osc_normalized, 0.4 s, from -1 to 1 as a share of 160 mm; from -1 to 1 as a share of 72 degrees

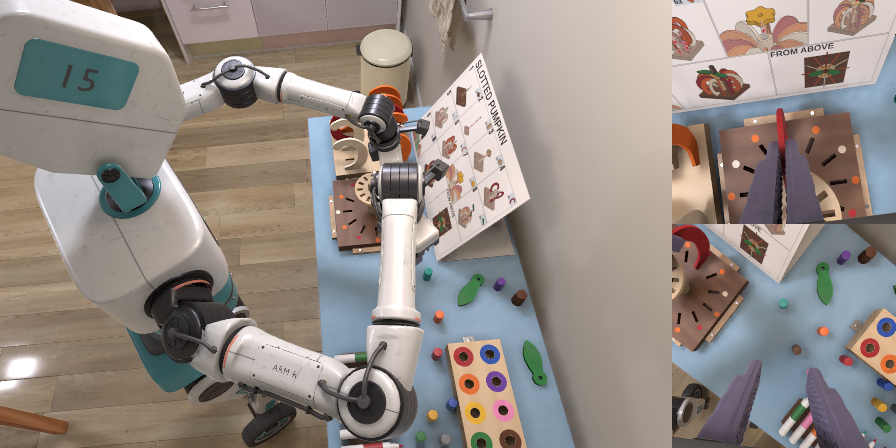R 443 -280 304, 14 0 -99, 0 -100 0, 47. L 607 -71 152, 22 -13 -97, -50 -87 0, 5. Base. Camera 136 -567 1138, 24 43 -87, 82 -56 -6

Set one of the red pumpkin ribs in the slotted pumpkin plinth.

[0.000, 0.000, 0.000, 0.000, 0.000, 0.000, 0.27, 0.000, 0.000, 0.000, 0.000, 0.000, 0.000, 0.70, 0.000, 0.000, 0.000]
